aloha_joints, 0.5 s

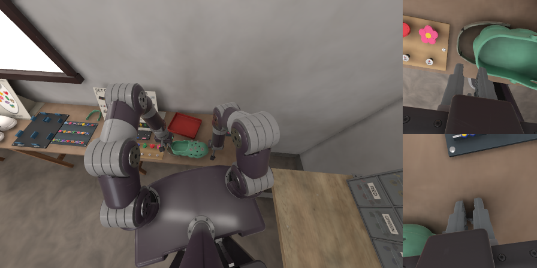R joints -5 30 85 69 20 -28 4, 375 -198 20, 40 -13 -91, -31 -95 -1, 14. L joints -13 41 28 102 -1 10 -4, 397 111 117, 0 0 -100, -31 -95 0, 20. Torso joints 812. Base. Head -13 61. Camera 7 -15 890, 47 -11 -87, -23 -97 0
[-0.229, 0.708, 0.485, 1.774, -0.017, 0.174, -0.074, 0.21, -0.087, 0.520, 1.482, 1.208, 0.343, -0.497, 0.069, 0.15, 0.812, 0.000, 0.000, 0.000, -0.228, 1.063]

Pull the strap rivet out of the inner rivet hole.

[-0.158, 0.763, 0.513, 1.687, 0.246, 0.189, -0.404, 0.16, -0.087, 0.519, 1.480, 1.209, 0.344, -0.494, 0.067, 0.33, 0.812, 0.000, 0.000, 0.000, -0.228, 1.063]
